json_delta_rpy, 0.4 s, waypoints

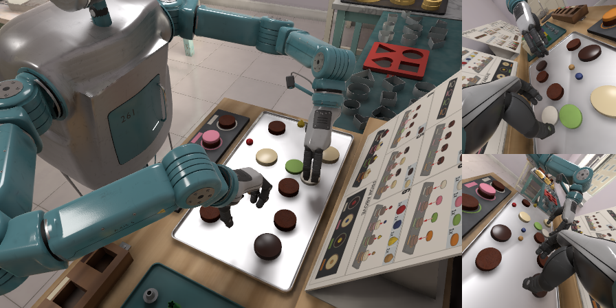R 551 -152 873, 0 0 -100, 32 95 0, 56, tips 15 11 125, 21 82 125, 4 82 125. L 624 43 850, 0 0 -100, -25 97 0, 55, tips 15 -12 124, 21 -82 125, 4 -82 125. Base. Camera 740 -489 1403, -37 61 -70, 88 47 -6

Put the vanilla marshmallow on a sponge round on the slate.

{"right": {"position": {"x": 1.8, "y": -3.3, "z": -1.5}, "rotation": {"roll": -0.2, "pitch": 0.0, "yaw": -0.1}, "thumb": {"thumb_x": 0.1, "thumb_y": 0.1, "thumb_z": 0.0}, "middle": {"middle_x": 0.0, "middle_y": 0.1, "middle_z": 0.0}}, "left": {"position": {"x": 1.8, "y": -0.3, "z": -31.2}, "rotation": {"roll": -0.4, "pitch": -0.2, "yaw": 0.3}, "thumb": {"thumb_x": 0.1, "thumb_y": 0.3, "thumb_z": 0.0}, "index": {"index_x": 0.0, "index_y": -0.2, "index_z": 0.0}, "middle": {"middle_x": 0.1, "middle_y": 0.4, "middle_z": 0.0}}, "base": {"forward": -0.2, "left": 0.0, "turn_left": 0.0}}
